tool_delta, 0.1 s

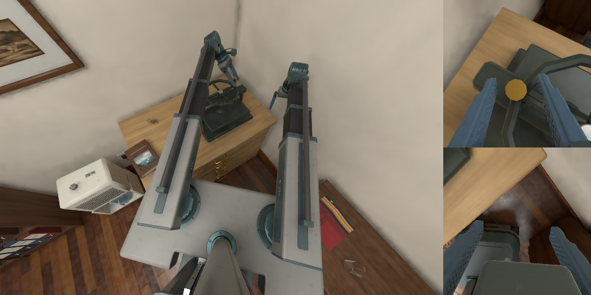R 323 680 583, 0 100 0, 98 0 -21, 80. L 83 637 753, 53 82 -21, -38 1 -93, 48. Camera 1608, 0 90 44, 100 0 0

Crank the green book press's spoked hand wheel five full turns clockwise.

R500500500500500500500 L500500500500500500470
